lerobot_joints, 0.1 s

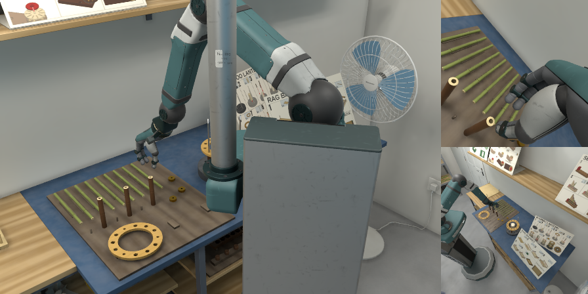R joints -62 52 107 -16 0, 311 507 1025, 0 0 -100, 47 88 0, 28, tips 15 25 125, 24 68 125, 6 69 125. Torso joints 888. Base. Camera -846 -12 1764, 85 21 -48, 23 -97 -2
{"j1.pos": -62.1, "j2.pos": 52.0, "j3.pos": 107.1, "j4.pos": -16.1, "j5.pos": 0.0, "grip.pos": 30, "thumb_x.pos": 15.1, "thumb_y.pos": 25.2, "thumb_z.pos": 124.5, "index_x.pos": 23.6, "index_y.pos": 68.3, "index_z.pos": 125.2, "middle_x.pos": 6.0, "middle_y.pos": 68.8, "middle_z.pos": 125.4, "t1.pos": 887.7, "forward.pos": 0.0, "left.pos": 0.0, "turn_left.pos": 0.0}

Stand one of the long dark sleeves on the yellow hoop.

{"j1.pos": -62.0, "j2.pos": 52.6, "j3.pos": 106.8, "j4.pos": -16.5, "j5.pos": 0.0, "grip.pos": 30, "thumb_x.pos": 15.0, "thumb_y.pos": 25.5, "thumb_z.pos": 124.5, "index_x.pos": 23.8, "index_y.pos": 68.5, "index_z.pos": 125.2, "middle_x.pos": 6.0, "middle_y.pos": 69.6, "middle_z.pos": 125.5, "t1.pos": 887.6, "forward.pos": 0.0, "left.pos": 0.0, "turn_left.pos": 0.0}
